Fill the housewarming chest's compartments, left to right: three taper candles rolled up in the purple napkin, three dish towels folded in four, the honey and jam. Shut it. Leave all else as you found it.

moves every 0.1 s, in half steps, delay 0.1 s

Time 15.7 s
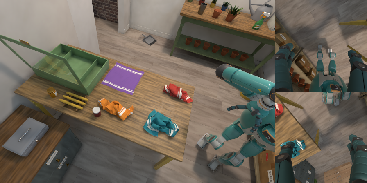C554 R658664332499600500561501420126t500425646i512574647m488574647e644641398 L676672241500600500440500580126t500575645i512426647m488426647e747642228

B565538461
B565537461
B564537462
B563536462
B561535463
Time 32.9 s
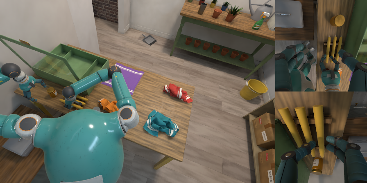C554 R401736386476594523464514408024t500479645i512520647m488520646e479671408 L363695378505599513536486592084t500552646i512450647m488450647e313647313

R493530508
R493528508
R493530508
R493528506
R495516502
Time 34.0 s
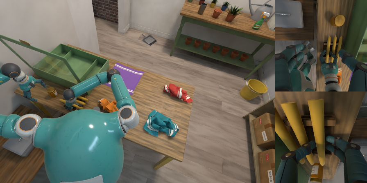C554 R399745388476594523464514408023t500480645i512519647m488519646e478677408 L363695378505599513536486592084t500552646i512450647m488450647e313647313

Ri500494500m500495500
Ri500495500m500499500
Ri500499500
Rt500505499i500497498m500496498
Rt500510497i500493497m500492497
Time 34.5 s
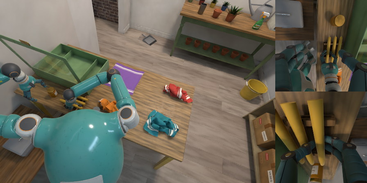C554 R399745388476594523464514408019t500479645i512514647m488516647e478677408 L363695378505599513536486592084t500552646i512450647m488450647e313647313

Rt500513495i500490495m500490496
Ri500491496
Ri500490497m500490497
Rt500511496
hold
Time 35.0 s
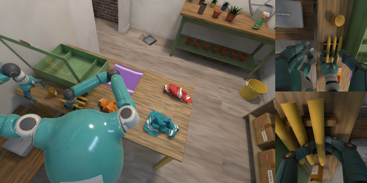C554 R399745388476594523464514408016t500481645i512513646m488515646e478677408 L363695378505599513536486592084t500552646i512450647m488450647e313647313

Ri500490496
hold
hold
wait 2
R500484500
R501468498
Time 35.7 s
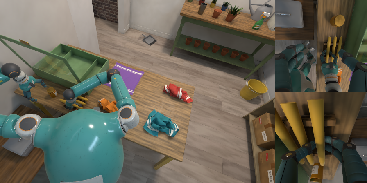C554 R399745388476594523464514408016t500481645i512513647m488515646e478677408 L363695378505599513536486592084t500552646i512450647m488450647e313647313

R501460496
R504460495
R510458497
R517456500
R526458499
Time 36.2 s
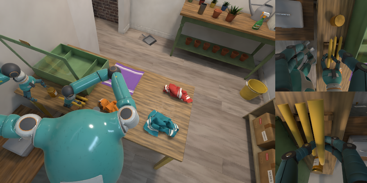C554 R401734387476594523464514408016t500481645i512513647m488515646e479672408 L363695378505599513536486592084t500552646i512450647m488450647e313647313

R530458499
R533456498501500498500
R533458498
R522474500
hold
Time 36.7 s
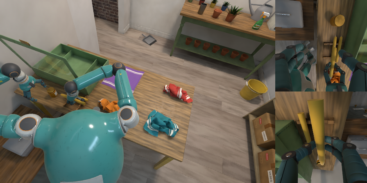C554 R409723387476594524464514408016t500481645i512513647m488515646e486665410 L363695378505599513536486592084t500552646i512450647m488450647e313647313

R500500500
hold
R506498500
R536496505e536490507
R569494509e569488511
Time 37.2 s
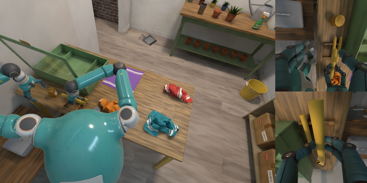C554 R410722387476594524464514408016t500481645i512513647m488515646e487664410 L363695378505599513536486592084t500552646i512450647m488450647e313647313

R586492510
R586492510
R586494511
R585494513
R586496516
